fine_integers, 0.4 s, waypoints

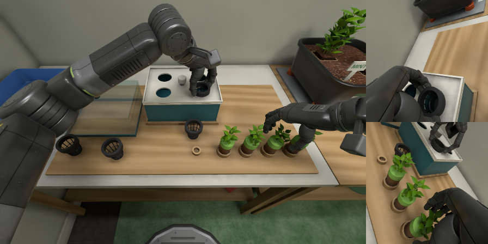R 401 -268 876, 0 0 -100, 80 61 0, 59, tips 15 10 124, 21 84 126, 4 84 125, -12 84 122, -28 86 109. L 566 -60 914, 0 0 -100, -71 71 0, 50, tips 15 -14 124, 24 -80 125, 6 -80 125, -10 -42 56, -22 -42 51. Base. Head 0 41. Camera 168 -2 1246, 61 0 -79, 0 -100 0
40085,-26804,87632,-13929,-28137,43,5914,1536,984,12447,2117,8428,12585,405,8367,12537,-1246,8415,12187,-2755,8609,10912,56590,-6039,91367,12033,-28994,-7,5037,1504,-1444,12438,2363,-7999,12539,624,-7961,12514,-1013,-4245,5620,-2179,-4161,5088,0,0,0,-17,7234

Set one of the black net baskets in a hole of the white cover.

40064,-26800,85483,-13947,-28146,30,2572,1481,2758,12456,2116,6600,12592,406,6463,12544,-1247,6511,12195,-2764,6721,10916,56597,-6041,91101,12034,-29005,-17,5516,1498,-1147,12449,2384,-8308,12543,622,-8248,12520,-1061,-4196,5669,-2111,-4079,5154,-2,10,-3,-19,7232
